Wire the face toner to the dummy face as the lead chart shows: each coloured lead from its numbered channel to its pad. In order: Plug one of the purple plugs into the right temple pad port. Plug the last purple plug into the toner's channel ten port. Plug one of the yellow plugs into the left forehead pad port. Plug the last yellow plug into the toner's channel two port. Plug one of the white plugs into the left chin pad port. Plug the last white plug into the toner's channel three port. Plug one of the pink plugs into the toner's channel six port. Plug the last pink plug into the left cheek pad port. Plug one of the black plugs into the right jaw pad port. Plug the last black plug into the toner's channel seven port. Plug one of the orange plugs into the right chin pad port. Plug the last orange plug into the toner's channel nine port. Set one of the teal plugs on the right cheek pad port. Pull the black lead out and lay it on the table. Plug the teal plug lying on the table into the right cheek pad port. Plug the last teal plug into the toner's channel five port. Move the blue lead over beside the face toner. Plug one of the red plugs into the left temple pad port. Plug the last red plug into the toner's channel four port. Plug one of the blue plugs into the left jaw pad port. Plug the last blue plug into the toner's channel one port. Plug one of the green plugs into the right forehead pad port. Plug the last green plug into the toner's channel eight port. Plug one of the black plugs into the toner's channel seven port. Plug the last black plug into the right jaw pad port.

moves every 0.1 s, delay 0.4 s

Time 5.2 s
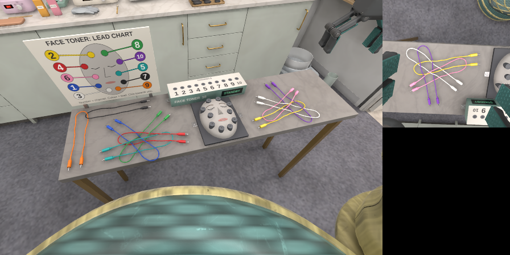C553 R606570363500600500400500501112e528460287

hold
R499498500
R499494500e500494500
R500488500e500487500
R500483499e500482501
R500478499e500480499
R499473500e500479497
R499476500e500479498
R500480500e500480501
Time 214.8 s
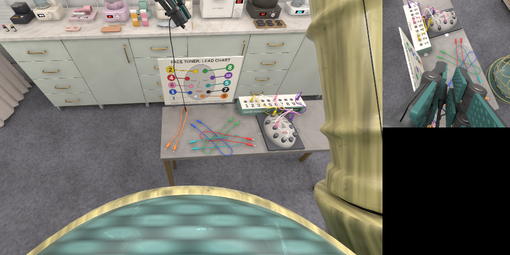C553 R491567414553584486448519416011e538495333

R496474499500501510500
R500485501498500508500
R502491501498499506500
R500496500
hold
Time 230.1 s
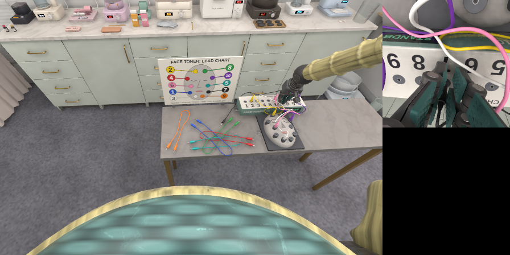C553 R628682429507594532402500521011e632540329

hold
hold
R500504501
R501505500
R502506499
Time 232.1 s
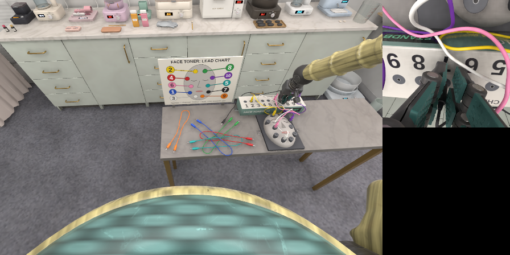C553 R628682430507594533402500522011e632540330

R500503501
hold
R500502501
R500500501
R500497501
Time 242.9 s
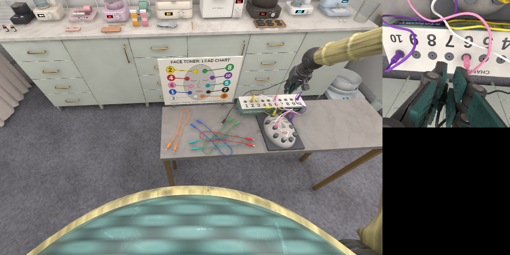C553 R628663429507595532402500521011e635530321

R497502495
R495507492
R495517494e496505506
R497527497e496514510
R499530499e495516512
R500526500e495514511
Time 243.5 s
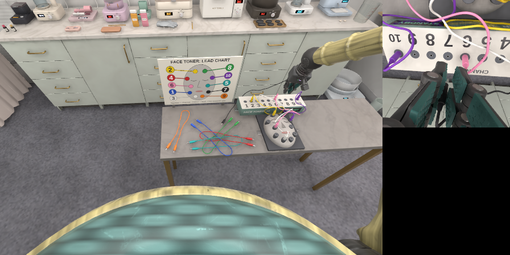C553 R628663429507595531402500522011e635529321

R500518498e497510507
R500511498e499507504
R500504501e499505503
R501502503e500504502
R503501504e502504500
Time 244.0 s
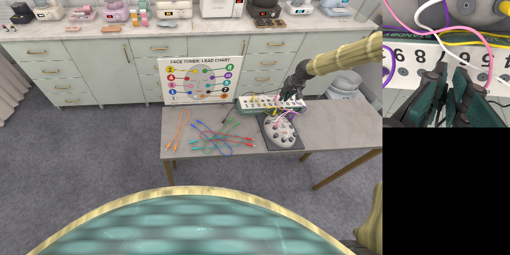C553 R626677427507595531402500521011e632536326

R504499504e503504499
R505499506e503506499
R506499508e503507500
R507499509e504508500
R507500508e503507500
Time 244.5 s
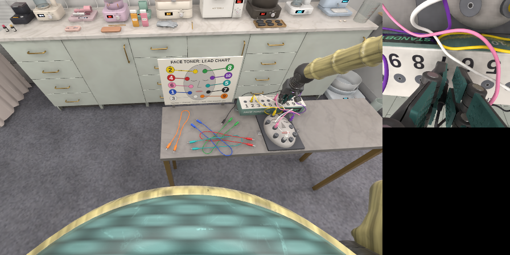C553 R628680428507595531402500521011e633539327

R505499506e502506500
Re502504500
R497499497
R493499493
R491498491
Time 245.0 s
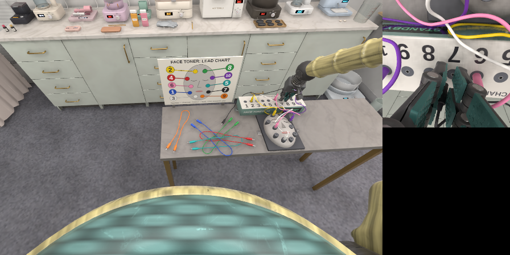C553 R631680432507595531402500521011e634542327

R491498490
R494499493
R497501497
R498501499
R499502500
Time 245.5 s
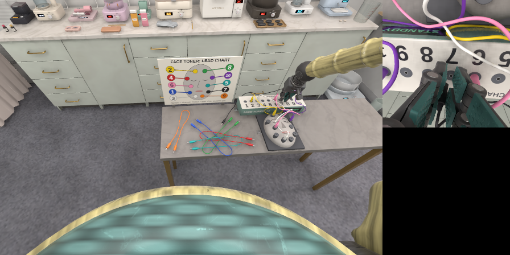C553 R630679430507595532402500521011e634540327

R499503500
R499506500
hold
R499506499
hold
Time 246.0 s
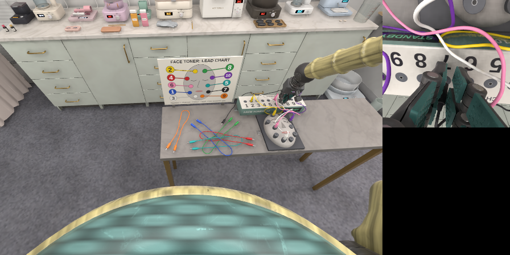C553 R628680429507595532402500521011e633539328

hold
R500501499
R500496499
R501495499
R501496499
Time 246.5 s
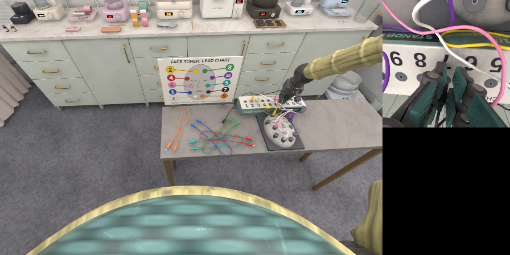C553 R628680429507594533402500522011e632539328

R501500499
R500503500
R500505500
R500504500
hold
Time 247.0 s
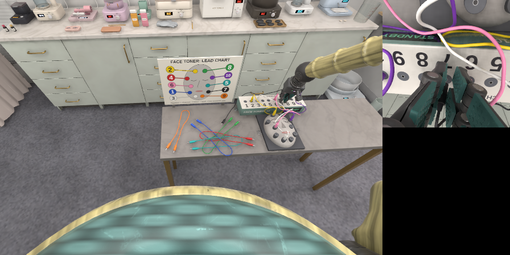C553 R628679428507595531402500521011e633538327

hold
R500499499
R498496500
R496495500
R495497500e499499501
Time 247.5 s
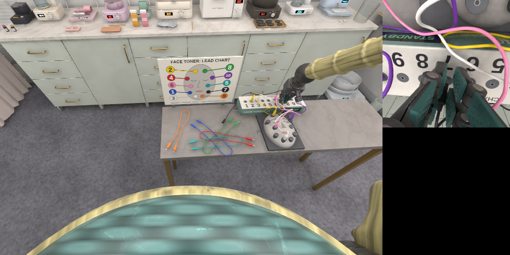C553 R629680429507594532402500521011e633539328

R496501500e500502501
R499504500e499503502
R500504500e499503502
R500503500e499503502
R499503500e499503502
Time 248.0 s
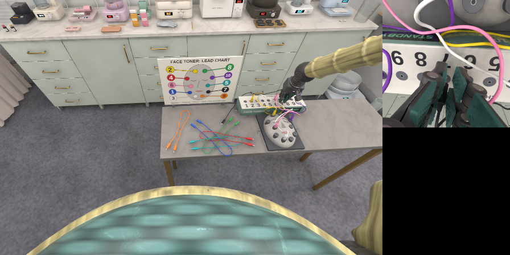C553 R628679429507595531402500521011e633539327

Re500502501
hold
hold
R500499499
R500495499
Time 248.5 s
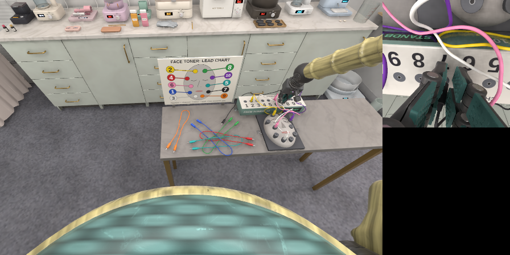C553 R628680429507594532402500521011e632539328

R500495498
R500497497
R500501498
R501504499
R501505499
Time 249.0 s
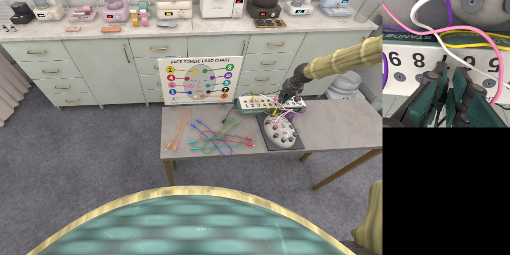C553 R627679428507595532402500521011e633538327

R500504499
hold
hold
R500502499
R499499500
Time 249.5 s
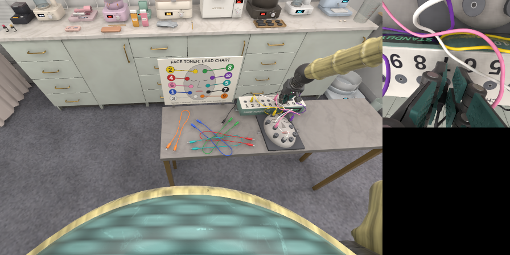C553 R628680428507595532402500521011e633539327

R499495500
R499494502
R500497503
R500502503e501505501
R500504502e501505501
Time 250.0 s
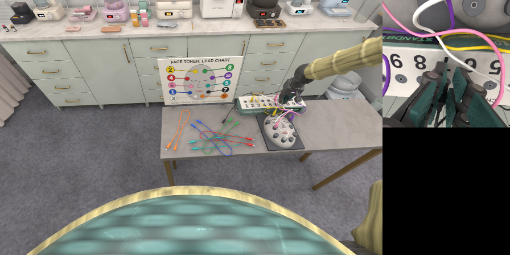C553 R628680428507595532402500521011e632538327

R500505500e499503502
R499504499e499503502
Re499501501
hold
hold
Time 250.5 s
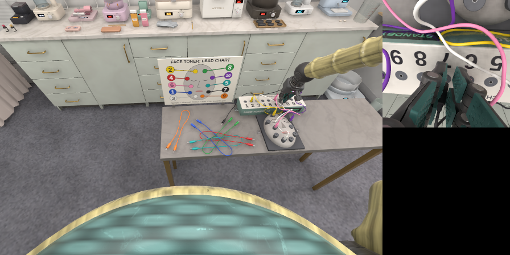C553 R628680429507595531402500521011e633540327

hold
R499504499
hold
R499500499
R499494499
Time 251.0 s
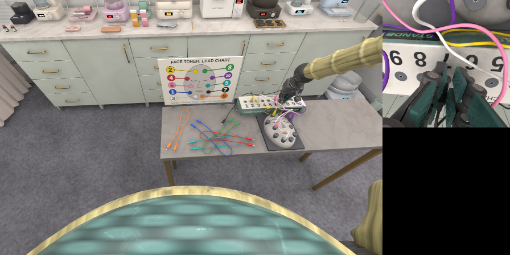C553 R628680429507594532402500521011e632539328

R500487499
R500480500e505491492
R499473500e506488490
R499469500e505484489
R499471500e504485490
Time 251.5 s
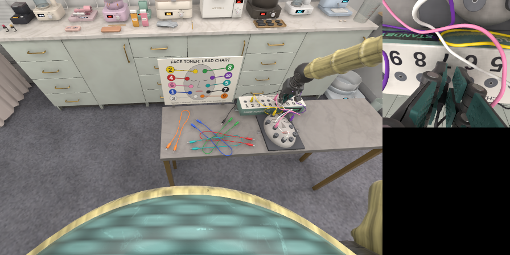C553 R628680429507595532402500521011e633539327

R499478499e503489492
R500488500e501494496
R501496500e501498498
Re501501500
hold
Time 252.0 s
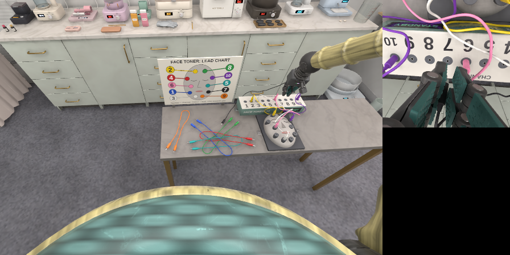C553 R628666429507595532402500521011e635531322

hold
R498485500
R498470500
R496457498497496500500e510486482
R495451495494491501500e516491478
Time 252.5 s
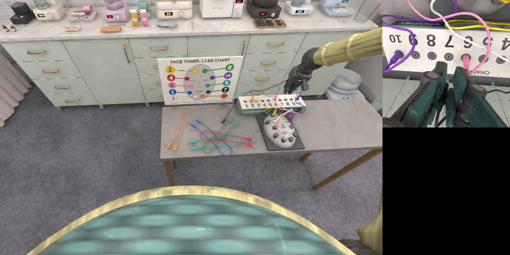C553 R628663429507595531402500521011e636530321

R495453494492487501500e515495481
R494461494491485501500e511499488
R493469495490484500500e505500495
R492472495490483500500
R492476493489483499500
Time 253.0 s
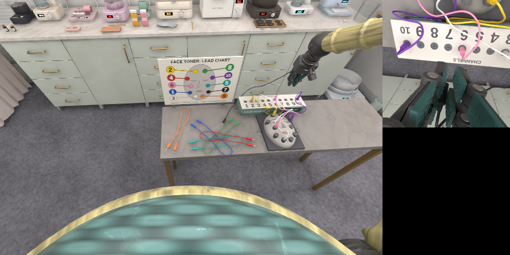C553 R627644428504596527401500513011e641523312

R491479493490484498500
R488482492490484498500
R486484492490484497500
R483489491490483496500
R481493490491483496500e487497511
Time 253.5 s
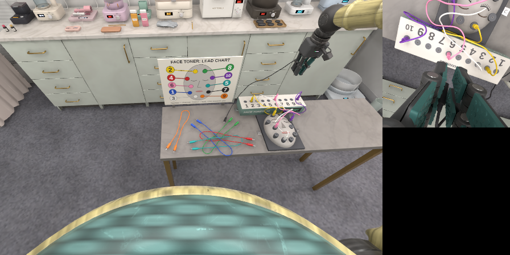C553 R624628424498600509402500482011e641522311

R482498490491484496500
R483501490491484495500
R483505490491484494500
R483508490492484494500
R483509491493484493500
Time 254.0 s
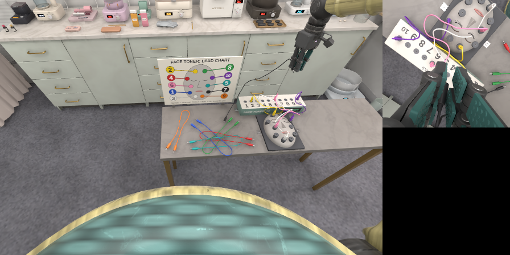C553 R617622420503600493410500456011e636520315

R484510492493484493500e482499514
R484512492493484493500e482500514
R485513493494484492500e481499513
R486514493495484492500
R486515493495483492500
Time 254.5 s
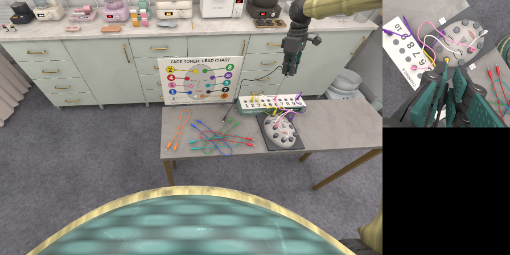C553 R607626415520596480430500428011e624518323

R485516494496483491500
R486516494497484491500
R486517494497484491500e478499512
R486517494497484491500e478501513
R487518494498484490500e476501513
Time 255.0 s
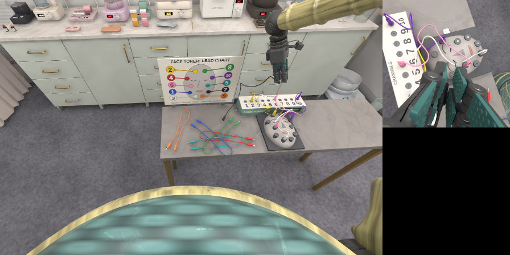C553 R599634411540589480456500410011e613517331

R488519494499484490500
R488519494499484490500
R487518494500484491500
R488519494500484491500e474503511
R489520494501484491500e474506511
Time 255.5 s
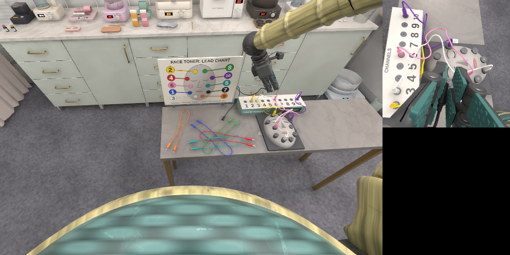C553 R593643409559580489482500402011e603517337

R489521494502484490500e473507512
R489520493502483490500
R489521493503483491500
R490521494503484491500
R491521494504484491500e473516512
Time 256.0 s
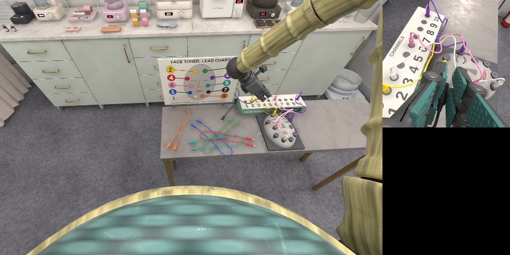C553 R586653406573568509512500401011e588518343

R492522493504484491500e475520512
R492524493505484492500e474524513
R491527493506484492500e473528514
R491533492506484492500e474537515
R491538493506485493500e475545515
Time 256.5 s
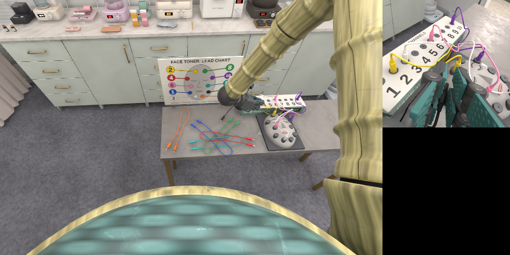C553 R581665403577553536542500409011e572525350

R493540493505488495500e479547513
R494539494503492497500e485545510
R496532496502495498500e492536507
R499523498
R500512500
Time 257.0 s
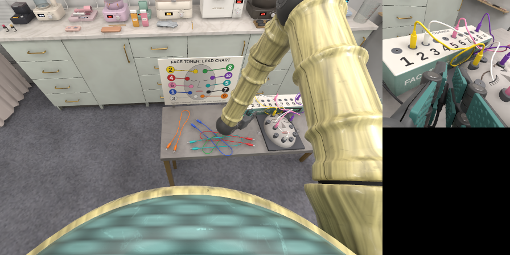C553 R576684399568536564568500427011e556548359

hold
hold
hold
hold
hold
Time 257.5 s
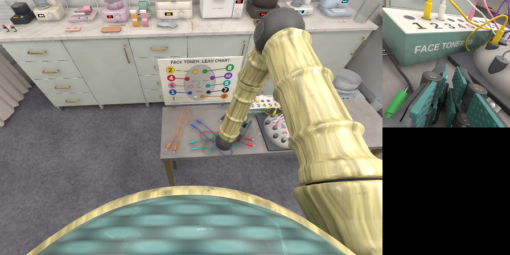C553 R575697398565532569573500431011e553560362

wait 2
R499501499500500501510
R499501499500500501509
hold
R500500500
R501492500
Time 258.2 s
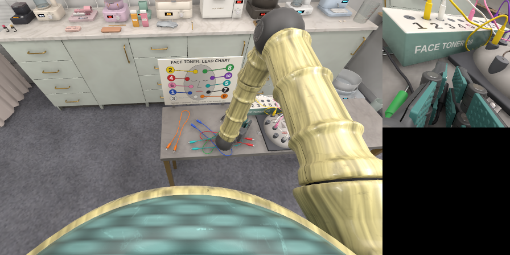C553 R575697398565532569573500432011e553560362

R501479500
R500465500500500499524e503466494
R499453499501499499500e504457491
R500447498502499499500e502451488
R500445498502498498500e500450485
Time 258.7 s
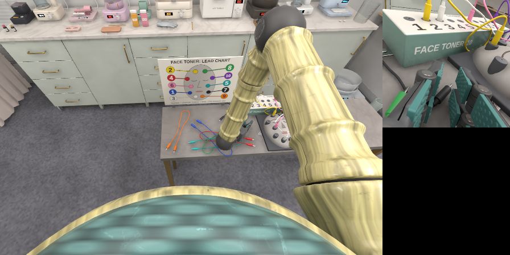C553 R575695397565533569573500432020e553558361

R499448498503501498500e500455485
R499452498503507500500e502459484
R500462499503513501500e503469487
R500475499502516503500e505481491
R500485500502518504500e507490495
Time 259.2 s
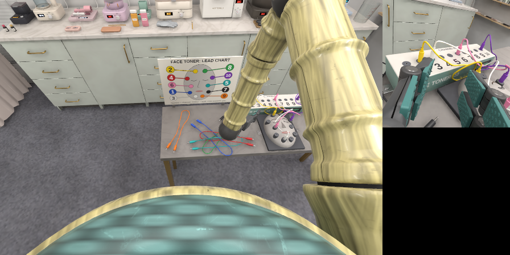C553 R574668396563530571575500433044e554535356

R500489500502519504500e509494497
R499490500502519505500e511496498
R500491500501519506500e513497498
R500493500501518506500e514498498
R500493500501518506500e516499498
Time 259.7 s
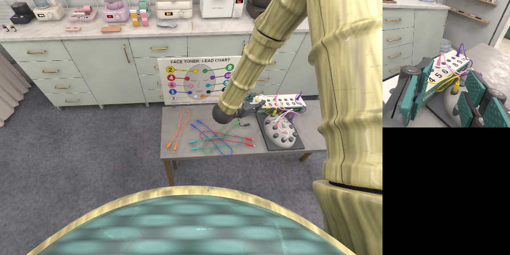C553 R574652396579531554554507416044e557519350

R501493500501518507500
R501493500501517507500
R501493499501517507500
R501494499501517508500e522501497
R502494499500517509500e525502497
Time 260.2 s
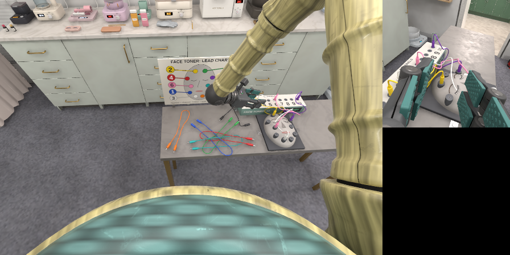C553 R575648396589541522517514403044e566518348

R502494499500517509500e524502497
R502494499501517509500e523502496
R501494498501517509500e523503496
R501494498500517509500e524503495
R502495498499517510500e525504495
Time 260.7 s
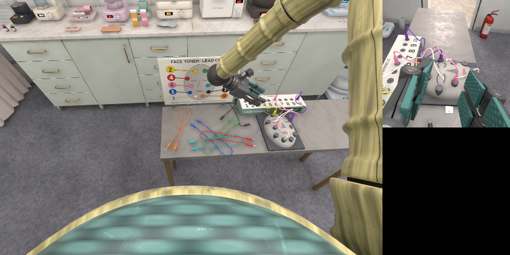C553 R575644395585553497487515402044e575518346

R503498497499516510500e526506495
R502501496499516510500
R501504496499516510500
R502505498499516510500
R502505498499516510500
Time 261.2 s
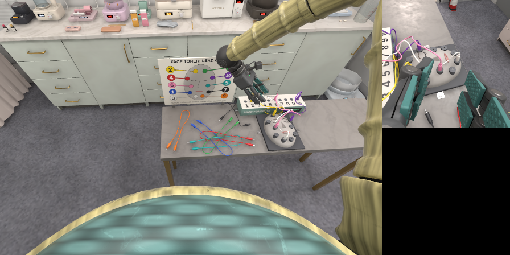C553 R576642394569567472454511412044e588519344

R502505498499516511500e528515495
R501505498498516511500e529516494
R502506498498516511500e527515493
R502506498499516511500e527515492
R502506498498516510500e527516491
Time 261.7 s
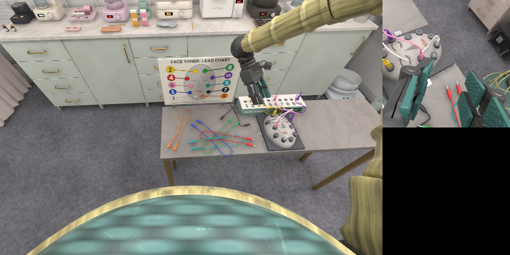C553 R577644393544577454429498430044e601524341

R501506498498516511500
R501506498498516511500
R502506498498516511500
R502506498498516511500
R501506498498515511500
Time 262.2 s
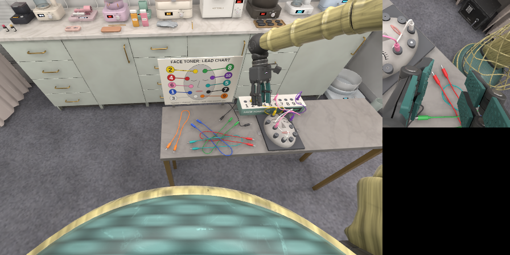C553 R578648392508581442412478457044e618534336

R500506498499515511500
R500506498498516511500e527520485
R501506497498516511500
R501506498498516511500
R501506497497516512500
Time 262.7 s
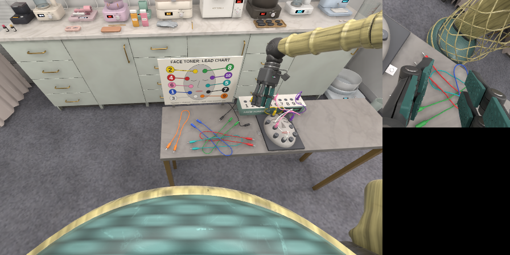C553 R579651391478578442410460481044e629541331

R500506498497516512500
R500507498498515511500
R500506498498516510500
R499506497497516511500
R499506497497516511500
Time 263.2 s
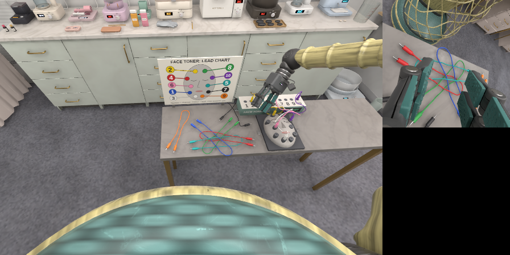C553 R579655390446568450419442510044e642551323

R499507497497516511500
R499506498497516511500
R499506498496516510500e518522479
R499506498496516510500
R499506497496516511500
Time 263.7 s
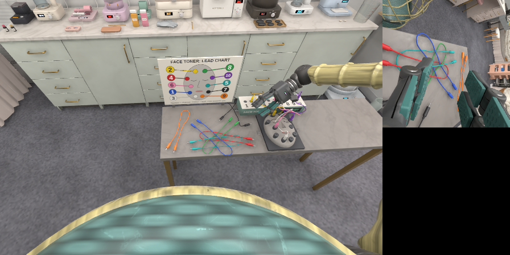C553 R579658389421552467439429534044e653561313

R498506497496516511500
R498506498496516510500
R498506498496516509500
R498506497495516509500
R497505497494516510500
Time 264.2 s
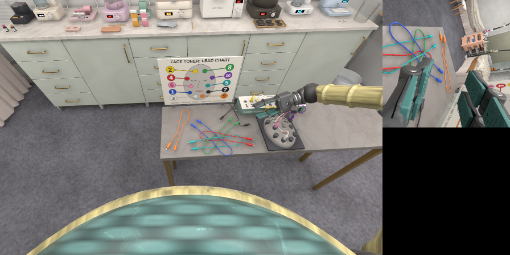C553 R579662388406533490467422554044e662571302

R497505498494516510500
R497505499495516509500
R497506498495516509500
R497506498494516509500
R497506498493516508500
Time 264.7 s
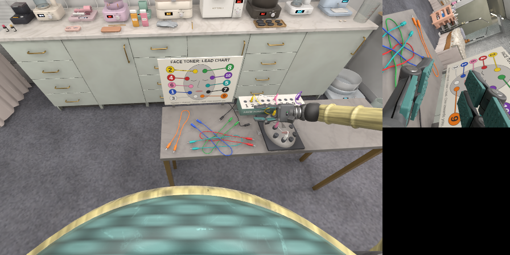C553 R578665387403516517499425566044e668580291

R496505499493516508500
R497505499493517507500
R497505499493516507500
R497505499492516508500
R497504499494513506500
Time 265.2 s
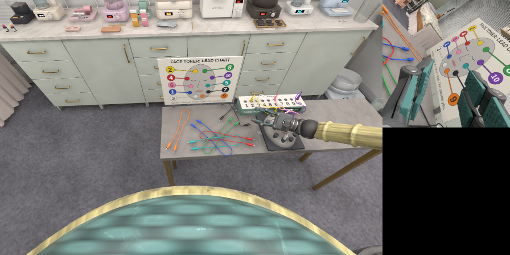C553 R578668387410504544531435570044e672587282

R497502499
hold
R498499500500500500500
hold
R499500499498504502500
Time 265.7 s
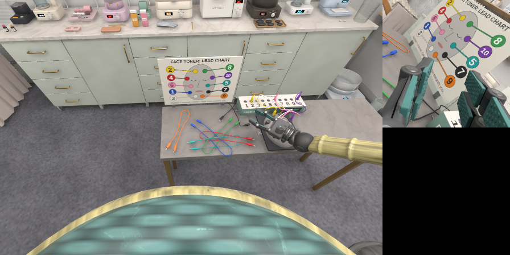C553 R577671387425501566557449565044e674593275

R498502500495510504500
R498505501492514505500
R498506501491516506500
R498506501491516506500
R498506501490516505500
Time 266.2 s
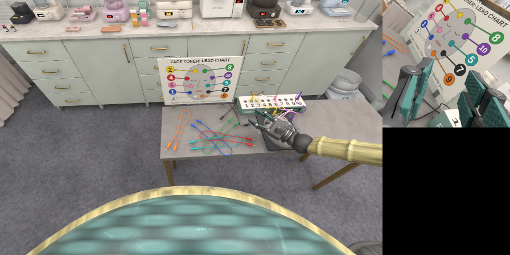C553 R576671387430501571563453562044e674594274

R498506501490516505500
R498506501490515505500
R498508501490515504500
R498509502489516503500
R498511502488516503500
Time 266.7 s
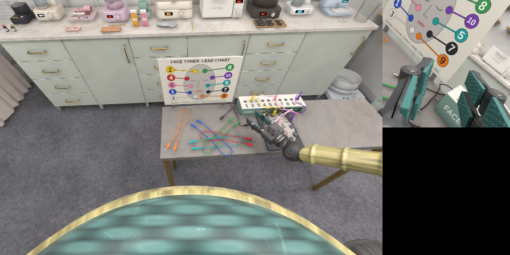C553 R576674388453508588583471547044e674598273

R498512502488515503500e493505515
R497514503489515502476e491508518
R498519503489514502500e488510521
R499518503492513505500
R500511502497511508500
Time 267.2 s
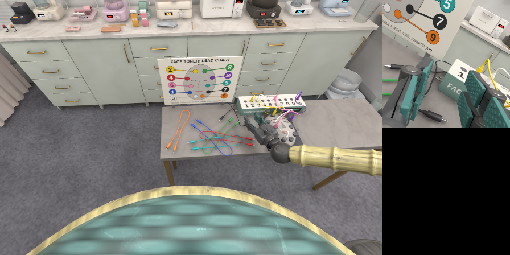C553 R575679389476523594595484528044e672599277

R501507502501508508524
R501509505501505505500
R499510505
hold
R500501500500500500500
